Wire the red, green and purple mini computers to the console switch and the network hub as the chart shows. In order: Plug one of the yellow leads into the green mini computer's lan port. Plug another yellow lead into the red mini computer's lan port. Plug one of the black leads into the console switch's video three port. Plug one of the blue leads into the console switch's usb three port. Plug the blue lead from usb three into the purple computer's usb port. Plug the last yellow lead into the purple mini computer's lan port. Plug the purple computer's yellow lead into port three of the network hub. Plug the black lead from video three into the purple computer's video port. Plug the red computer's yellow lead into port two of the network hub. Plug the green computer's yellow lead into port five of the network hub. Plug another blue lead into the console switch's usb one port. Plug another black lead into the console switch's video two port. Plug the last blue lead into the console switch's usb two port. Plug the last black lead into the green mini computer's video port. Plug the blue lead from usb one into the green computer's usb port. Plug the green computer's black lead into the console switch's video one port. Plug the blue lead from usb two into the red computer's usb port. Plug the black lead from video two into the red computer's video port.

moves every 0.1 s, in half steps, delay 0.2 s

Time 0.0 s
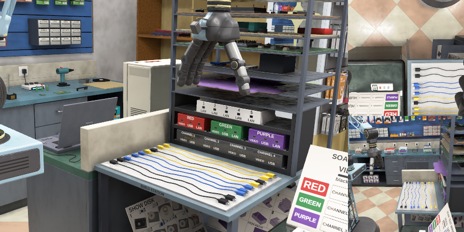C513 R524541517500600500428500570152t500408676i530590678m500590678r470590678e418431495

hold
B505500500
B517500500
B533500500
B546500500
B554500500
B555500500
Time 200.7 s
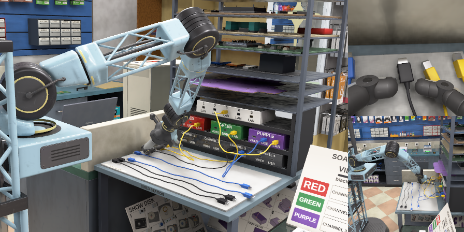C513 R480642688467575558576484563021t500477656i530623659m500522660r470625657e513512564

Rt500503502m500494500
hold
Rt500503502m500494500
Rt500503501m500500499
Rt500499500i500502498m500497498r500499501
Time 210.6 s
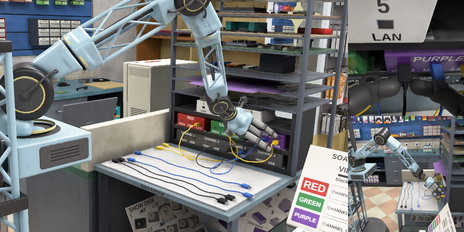C513 R578614651557563553569498428013t500480658i530595676m500516661r470596676e505483548

R508500507
R502500501500500500500r500499500
R500500500t500514493i500508496m500478487r500507496
Rt500505497i500519490m500492495r500517491
R501502503t500499499i500523486m500502498r500522487
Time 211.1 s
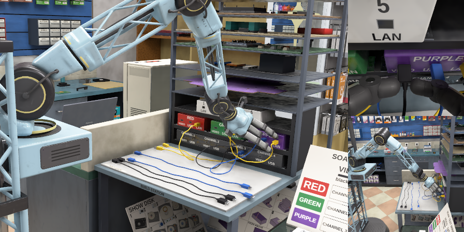C513 R578614651557563553569498428012t500480658i530595676m500516661r470596675e505483547

Ri500520486m500504499r500521485
Rt500498500i500512490r500520484
R501500498i500509492m500503500r500517485
R497498492m500502500r500513488
R490498486t500498500i500506494r500508492
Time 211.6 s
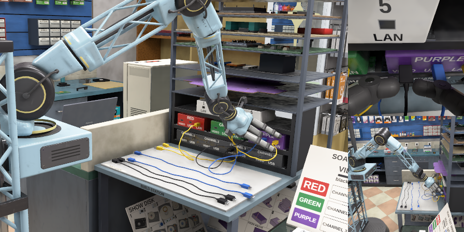C513 R578615651557563553569498428017t500479658i530618663m500519660r470625656e505483548

R484496481t500497500m500502500r500498502
R479496477r500494506
R472494472
R473494470
R483496478
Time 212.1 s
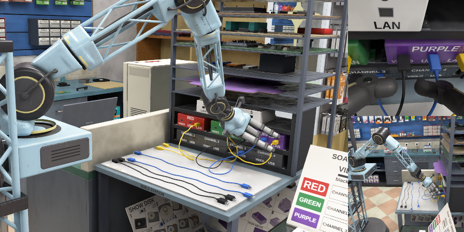C513 R574614646557563553569498428022t500477658i530619662m500521660r470625657e504480543

hold
R500500500
hold
hold
hold
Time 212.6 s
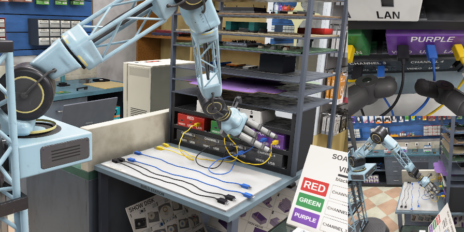C513 R571613643557563553569498428022t500476658i530619662m500522660r470623658e504479541

hold
R485492484
R470484465
R460476453
R455474449
R450472440
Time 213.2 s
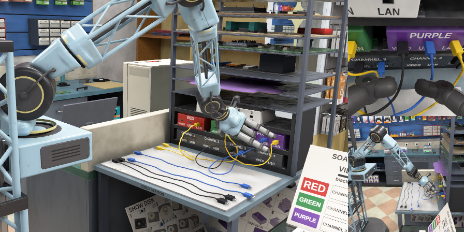C513 R567611638557563553569498428022t500476658i530619662m500522660r470623659e502474536

R446468439
R456462458501494496500
R472460485501486492500
R481466504501478487500
R484470513502474484500
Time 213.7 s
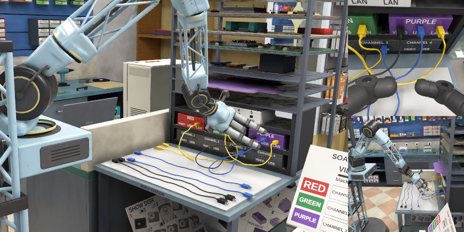C513 R555602626557561555571496430022t500476658i530619662m500522660r470623659e495464525

R485474518505470481500
R482478519506470479500
R480482518507472477500
R476486519505472476500
R473490520505472476500
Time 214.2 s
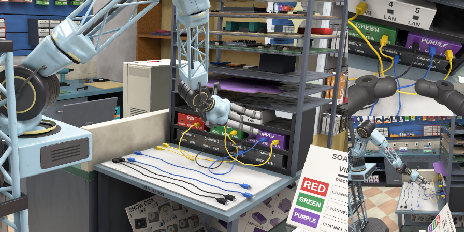C513 R551595630552551569584484448022t500476658i530619662m500522660r470623659e498467515

R474492518506472474500
R472496517506474474500
R471498515506474474500
R469500514506474474500
R469500514506476472500
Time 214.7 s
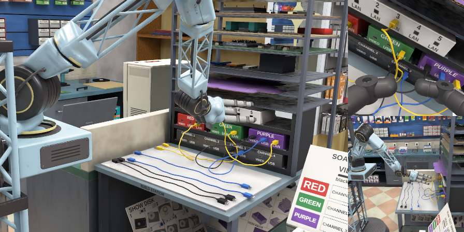C513 R544592635544538582588466468022t500476658i530619662m500522660r470623659e504474510

R467504513504476472500
R465506514504476472500
R465508512504476474500
R465510512502478473500
R465512512503478471500
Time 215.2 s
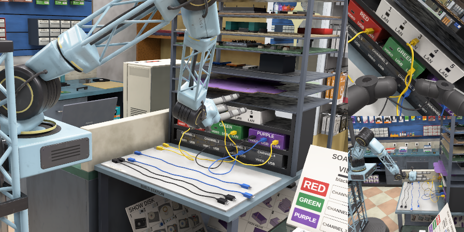C513 R535593638533525591582444485022t500476658i530619662m500522660r470623659e509481509

R463512512503478471500
R465512508503478471500
R464514510503478471500
R463514512501478470500
R463516512501478470500
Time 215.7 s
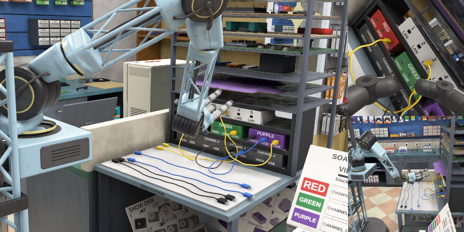C513 R526595641522517596568427498022t500476658i530619662m500522660r470623659e512486511

R462516509501480470500
R462518509501480470500
R464518510500480472500
R464518510498480471500
R464518510499480470500
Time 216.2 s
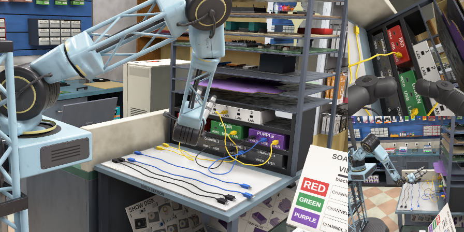C513 R515600644506512599542410509022t500476658i530619662m500522660r470623659e515492518

R466518511498480471500
R478514507498488482500
hold
hold
hold
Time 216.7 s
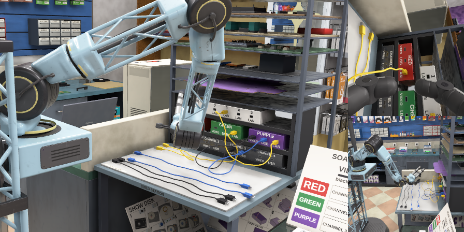C513 R507604646495513599519403514022t500476658i530619662m500522660r470623659e516493523

R486508503500492489500
R471516508498484476500
R465522512497480469500
R465520512497480469500
R468520511497480469500
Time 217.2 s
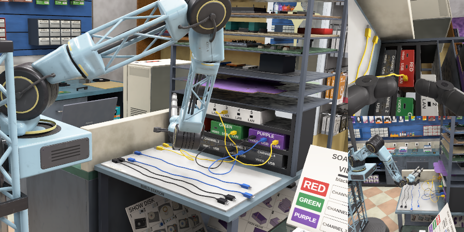C513 R503607647488515598504401516022t500476658i530619662m500522660r470623659e516493527

R468522511496480471500
R467522513494480470500
R468520516494480470500
R470520516494480470500
R470520516494480470500
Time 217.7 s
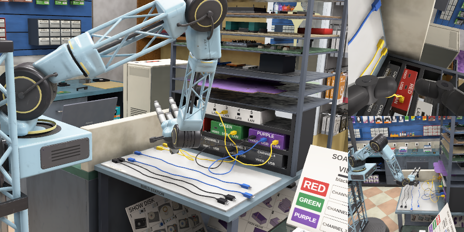C513 R494612651476524594474405517022t500476658i530619662m500522660r470623659e513492536

R470518516494480470500
R471516519494480470500
R472514522494480470500
R472512523492480469500
R471510525492480471500
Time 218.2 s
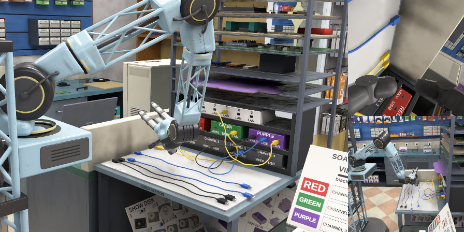C513 R487617655468534588449415514022t500476658i530619662m500522660r470623659e510489544

R472506528492480471500
R475506531492480471500
R477504532492480471500
R479506533492478471500
R485508533492478471500
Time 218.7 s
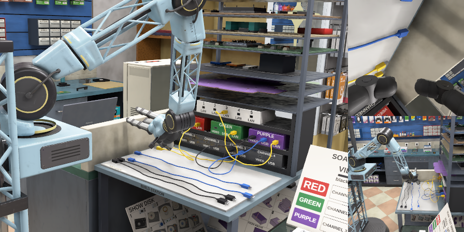C513 R479620663463550579425435506022t500476658i530619662m500522660r470623659e500482558

R491512535491478473500
R493516534491478473500
R502520533491478473500
R509524533491476473500
R515528534490476475500
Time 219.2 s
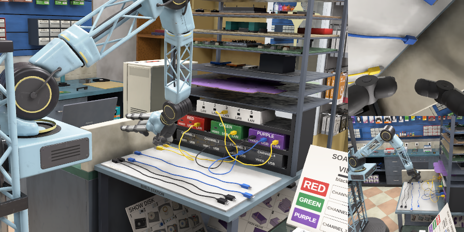C513 R477624671463564567411455493022t500476658i530619662m500522660r470623659e491479570

R520530538490476475500
R528528539492474476500
R531524542492474476500
R535522543493474478500
R535518543493474478500
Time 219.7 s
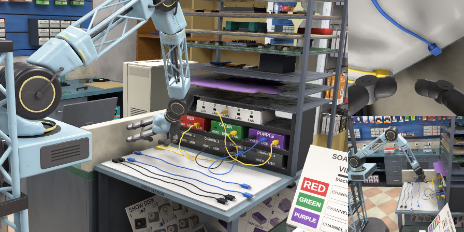C513 R482631679463575555407473475022t500476658i530619662m500522660r470623659e484481582

R534514539494476481500e474526546
R532510534495480485500
R526514521497486490500
R518518513498490493500
R510512506
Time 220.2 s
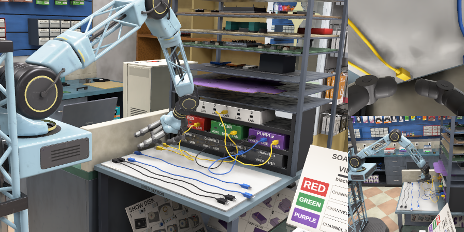C513 R492636690465584543411486456022t500476658i530619662m500522660r470623659e476489597

R504504501
hold
hold
R498508510500498500500
R497518518500494500500
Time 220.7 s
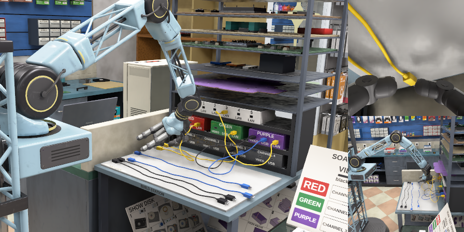C513 R493637690466584542412487454022t500476658i530619662m500522660r470623659e476491599

R496524516
R497522507
R497518501
R497512503
R497508501i500506494
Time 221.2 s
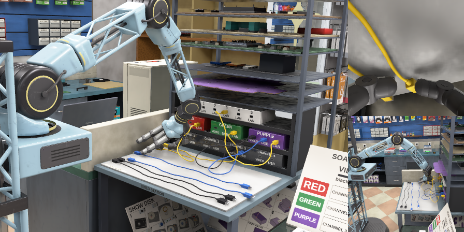C513 R492642693465584541413487452022t500476658i530619662m500522660r470623659e476496602

Ri500504496
Rt500504501i500506495m500497500r500502498
Rt500505501i500505495m500495500
R497504501
Rt500504500m500495500r500502498
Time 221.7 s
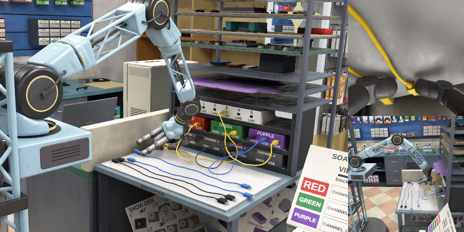C513 R493643693465584541413487452019t500478658i530622660m500520660r470623659e476497602

Rt500504500m500495500
Rm500495500
Rt500504500m500495500
Rt500504500m500495500
Rt500504500m500495500
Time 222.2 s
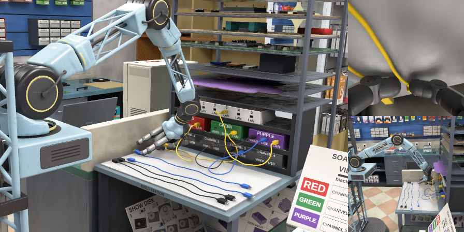C513 R492643693465584541413487452008t500482658i530621661m500513660r470622660e476497602

Rt500504500m500495500
Rt500505500m500495500
Rm500495500
R498500499t500505499m500495500
R497496497t500505500
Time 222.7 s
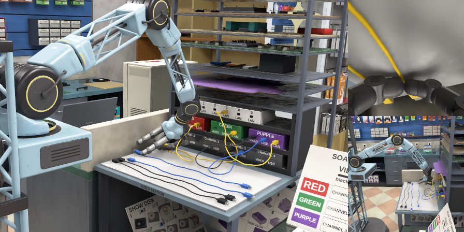C513 R492643693465584541413487452000t500486658i530621661m500507660r470622660e476497602

R498490495t500506499
R502484490499500502500t500506499
R503482480496500509500t500507498
R506486468490500520500
R509494460488500521500t500503497i500505496m500494497
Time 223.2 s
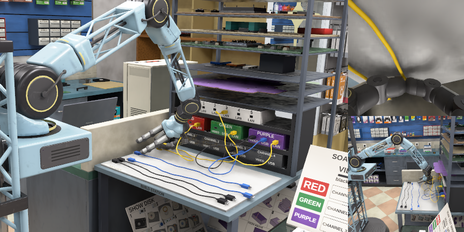C513 R492640691463584540414484452000t500489660i530619662m500507662r470622660e476495601

R507502458492500514500t500505496i500503498m500489494r500500499
R503508463497500507500t500501498i500501499m500499498r500499501
R503512471t500502498i500501499m500499498r500501499
R502514484t500500498m500501498r500504496
R501508492t500495498i500502498m500505498
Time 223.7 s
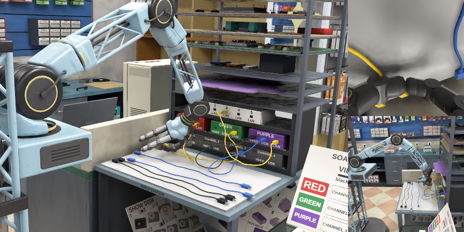C513 R493641682454581535416472453000t500489659i530621660m500508662r470619662e480496598

Rt500489500i500503497m500511499r500505496
R501500498t500488500m500513500r500506495
Rt500489500m500509500
Rt500491500
Rt500492500r500502498
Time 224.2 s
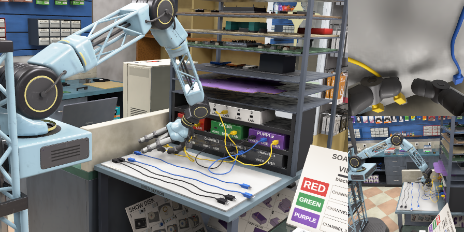C513 R493642681454581535416472453017t500480657i530624657m500520660r470623659e480496598

hold
Rt500495501
Rr500502498
R502498501t500497502
R502490501
R504484500504494500500t500498502e507492488
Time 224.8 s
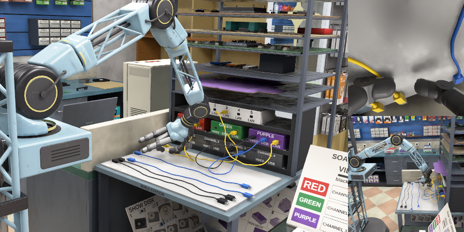C513 R493642681454582535416473453024t500474656i530624657m500521660r470623659e480496598

R510482497512486496500t500501501e520492476
R515484495519480494500t500503500
R517484496522478493500
R512488496517482494500t500503500
R507492498510490497500
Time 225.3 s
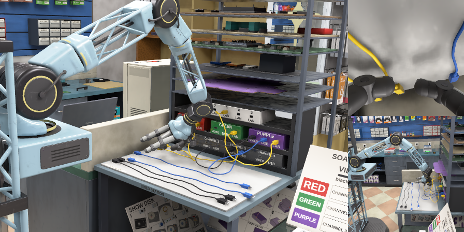C513 R496637680453579538422482440024t500474658i530624657m500521660r470623659e485495593

Rt500501500
hold
hold
R485494484501504503500
R469486469502508505500
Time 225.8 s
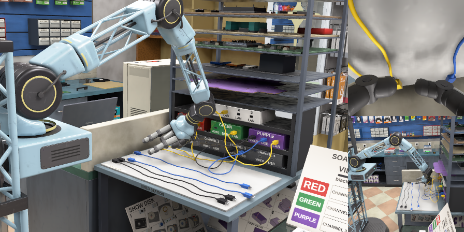C513 R497636680452578540424486436022t500476658i530624657m500521660r470623659e486495591

R454478457507510503500
R443472459511510500500
R433468468514510492500
R432466487515510484500e501444442
R460478526506508483500e487468482
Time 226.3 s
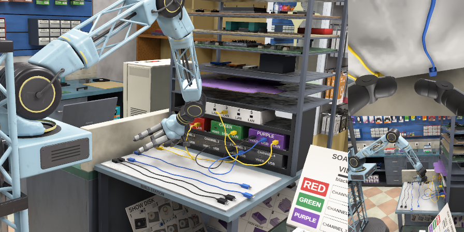C513 R487632672454575548420489442022t500476658i530624657m500521660r470623659e487486583

R495498562497508486500
R524516582488508493500
R534524573483506500500
R542524559481504504500
R540526547483504504500
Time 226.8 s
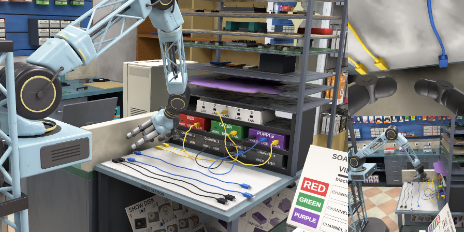C513 R483630683467580550415497448022t500476658i530624657m500521660r470623659e481480584

R529526537486504503500
R520522525490504503500
R511514511
R503506503498502499500
hold
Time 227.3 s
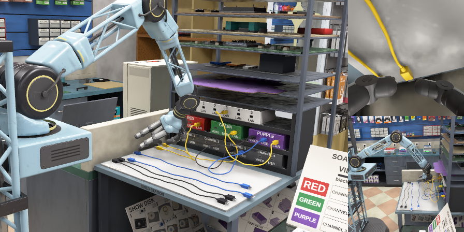C513 R491637693464584541414487451022t500476658i530624657m500521660r470623659e473492601

hold
hold
R497504503500494500500t500498500m500502500
R493508506500488500500t500495500m500505500
R490514509500484500500m500505500
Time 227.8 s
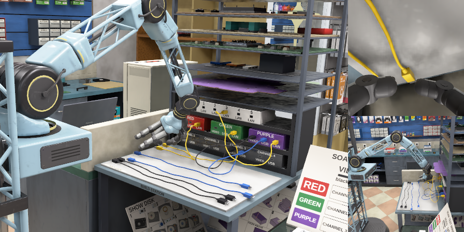C513 R490637693464584540414487450022t500476658i530624657m500521660r470623659e473492602

R490514509500486500500
R491516507500490500500
R493518506
R497518503
R497514501
